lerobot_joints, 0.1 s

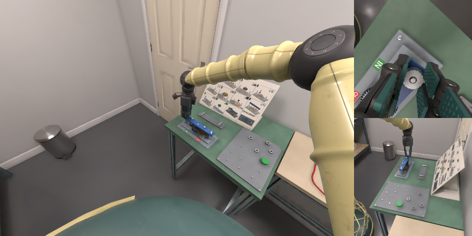R joints 118 -20 55 76 -47 -59 149, 635 395 90, 1 1 -100, 96 28 1, 22. Torso joints 655. Camera 115 51 641, 57 45 -69, 63 -78 0
{"j1.pos": 118.5, "j2.pos": -20.4, "j3.pos": 55.3, "j4.pos": 75.8, "j5.pos": -47.1, "j6.pos": -59.1, "j7.pos": 148.8, "grip.pos": 20, "t1.pos": 655.5}

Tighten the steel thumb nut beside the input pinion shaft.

{"j1.pos": 117.2, "j2.pos": -19.7, "j3.pos": 56.8, "j4.pos": 75.8, "j5.pos": -49.4, "j6.pos": -60.2, "j7.pos": 138.6, "grip.pos": 33, "t1.pos": 655.2}
